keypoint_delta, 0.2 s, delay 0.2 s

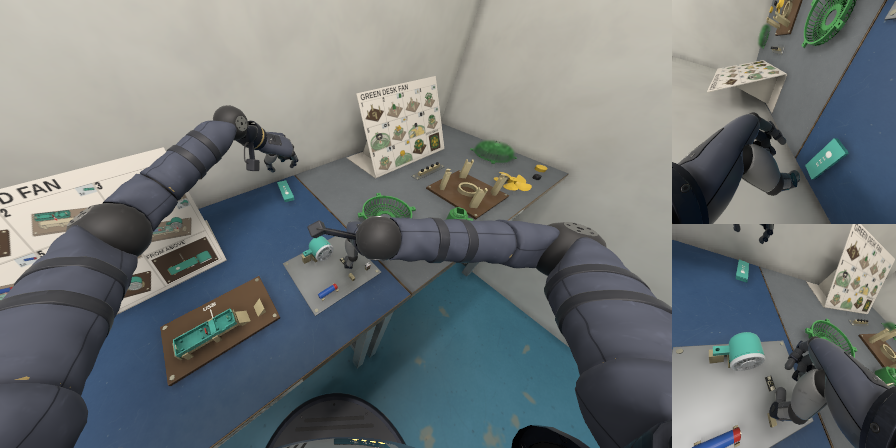R 31 465 346, -17 99 2, 9 -1 100, 18, tips 17 23 107, 17 68 108, 6 43 74, -10 40 66, -21 39 60. L -170 384 629, -17 89 42, -92 0 -39, 29, tips 15 -16 124, 15 -77 125, 6 -44 74, -10 -40 66, -22 -39 59. Base. Camera 504, 0 72 70, 100 0 0

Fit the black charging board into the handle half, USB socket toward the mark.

R490503493511502513518501503t500503499i500497499m500500499r500500499l500500499 L499500500496500498505500502t500500500i500501500m500500500r500500500l500500500 B500500500
